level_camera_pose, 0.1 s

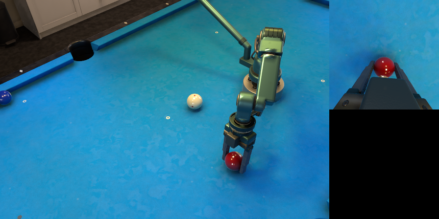R 146 787 595, -7 100 -6, -65 0 76, 56. Camera 815, -5 68 73, 100 8 0
R536697399493600494435500576056

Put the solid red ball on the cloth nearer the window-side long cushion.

R536698399493600494435500576053
